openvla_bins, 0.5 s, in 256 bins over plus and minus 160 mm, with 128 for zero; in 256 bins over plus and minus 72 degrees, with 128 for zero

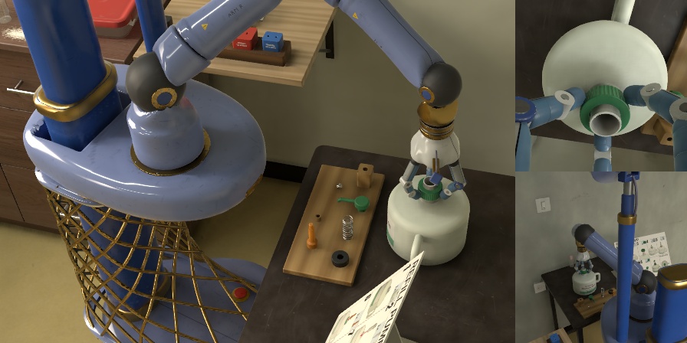R 330 30 1597, 10 70 70, -79 -38 49, 43, tips 0 -26 146, 27 17 146, -26 17 146. Base. Camera 1328, -9 -70 -71

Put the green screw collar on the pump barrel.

127 126 127 124 100 100 89 128 124 128 131 130 128 126 129 128 128 128 128
